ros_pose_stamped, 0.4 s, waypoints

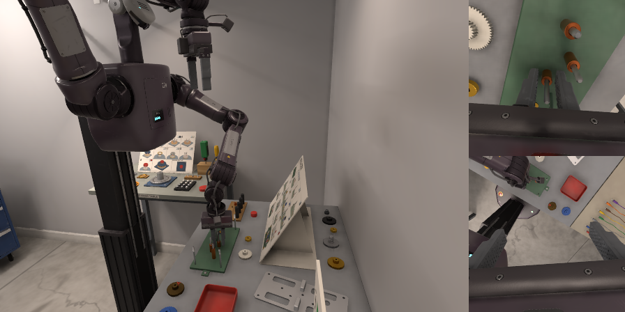R 333 -139 606, 0 1 -100, 59 -81 -1, 110. L 309 -21 31, -1 1 -100, -97 -26 0, 22. Base. Camera 579 -795 622, -23 93 -30, 97 22 -5
right_pose: {position: {x: 0.3335, y: -0.1388, z: 0.6055}, orientation: {x: -0.950, y: -0.311, z: 0.001, w: 0.003}}
right_gripper: {position: 0.1100}
left_pose: {position: {x: 0.3088, y: -0.0215, z: 0.0314}, orientation: {x: -0.793, y: 0.610, z: 0.004, w: 0.001}}
left_gripper: {position: 0.0220}
base: {forward: 0.0000, left: 0.0000, turn_left: 0.000}

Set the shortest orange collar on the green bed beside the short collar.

right_pose: {position: {x: 0.3335, y: -0.1387, z: 0.6056}, orientation: {x: -0.950, y: -0.311, z: 0.001, w: 0.003}}
left_pose: {position: {x: 0.3087, y: -0.0157, z: 0.0998}, orientation: {x: -0.793, y: 0.610, z: 0.004, w: 0.001}}
